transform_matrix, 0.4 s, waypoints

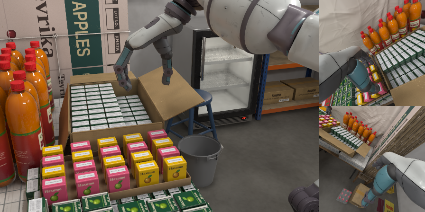R 451 -559 427, 0 0 -100, 100 0 0, 119, tips 21 -14 152, 30 130 154, 6 130 155. L 815 -1 337, 0 0 -100, -100 -1 0, 79, tips 21 -7 153, 34 -105 155, 9 -108 154. Base. Camera 992 775 622, -24 -88 -41, -96 26 0
right matrix: 0.000 1.000 0.001 0.451 1.000 0.000 0.000 -0.559 0.000 0.001 -1.000 0.427; gripper: 0.119; thumb: 0.021 -0.014 0.152; index: 0.030 0.130 0.154; middle: 0.006 0.130 0.155
left matrix: 0.008 -1.000 -0.003 0.815 -1.000 -0.008 0.000 -0.001 0.000 0.003 -1.000 0.337; gripper: 0.079; thumb: 0.021 -0.007 0.153; index: 0.034 -0.105 0.155; middle: 0.009 -0.108 0.154
base: 0.000 0.000 0.000

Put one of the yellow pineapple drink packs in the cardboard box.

right matrix: 0.000 1.000 0.000 0.451 1.000 0.000 0.000 -0.559 0.000 0.000 -1.000 0.427
left matrix: 0.021 -1.000 0.015 0.903 -1.000 -0.021 0.004 0.049 -0.004 -0.016 -1.000 0.336; gripper: 0.056; thumb: 0.022 -0.017 0.153; index: 0.034 -0.093 0.155; middle: 0.009 -0.096 0.154
